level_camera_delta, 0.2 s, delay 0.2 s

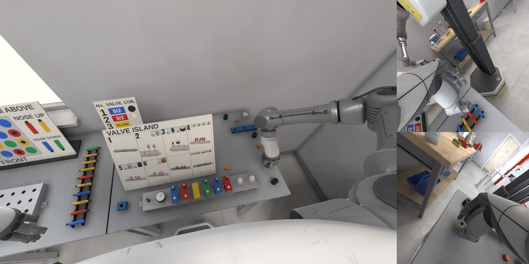R 331 722 346, 0 100 -1, 16 -1 -99, 18, tips 16 34 134, 26 68 135, 7 68 135, -11 44 71. L -493 550 39, 0 100 0, -98 0 18, 45, tips 14 -20 134, 26 -81 136, 6 -81 135, -11 -44 71. Base. Head -11 54. Camera 752, 0 81 58, 100 0 0

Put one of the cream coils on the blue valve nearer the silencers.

R494467497500500500484t501514496i499494498m500492497r500500496 L500500500500500500500t500501500i500500500m500499500r500500500 B500500500 E500500
